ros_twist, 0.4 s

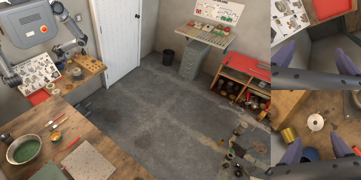R 295 -298 129, 4 -32 -95, -81 54 -22, 68. L 251 265 277, 0 0 -100, -87 50 0, 94. Base. Camera -1294 384 1266, 44 -54 -72, -76 -65 1

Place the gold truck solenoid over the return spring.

right_twist: {linear: {x: 0.183, y: -0.104, z: -0.090}, angular: {x: -0.20, y: -0.26, z: 0.42}}
right_gripper: {position: 0.068}
left_twist: {linear: {x: 0.000, y: 0.000, z: 0.000}, angular: {x: 0.00, y: 0.00, z: 0.00}}
left_gripper: {position: 0.094}
cmd_vel: {linear: {x: 0.000, y: 0.000}, angular: {z: 0.000}}
